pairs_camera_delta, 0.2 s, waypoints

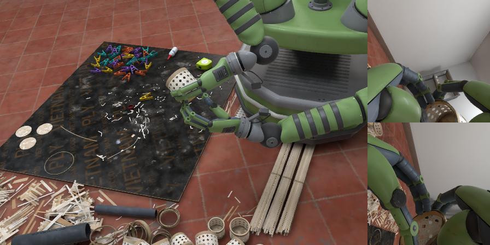R 13 -103 1018, -63 14 76, -65 44 -62, 87, tips 8 -8 144, 22 93 144, 5 94 144. L 36 -74 1001, -65 -71 27, 73 -50 46, 61, tips 15 -3 145, 23 -80 144, 6 -78 144. Camera 1101, -11 -72 -69

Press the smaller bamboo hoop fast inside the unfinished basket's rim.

R: position x=+7 y=+4 z=-3 rotation rx=+0.0 ry=-0.2 rz=-0.7 grip=-15 thumb thumb_x=+8 thumb_y=+41 thumb_z=+5 index index_x=-1 index_y=-32 index_z=-5 middle middle_x=+1 middle_y=-20 middle_z=-4 | L: position x=-9 y=-14 z=+6 rotation rx=-0.1 ry=+0.1 rz=+0.5 grip=-16 thumb thumb_x=+0 thumb_y=-4 thumb_z=+1 index index_x=-1 index_y=+7 index_z=+0 middle middle_x=+0 middle_y=-3 middle_z=+1
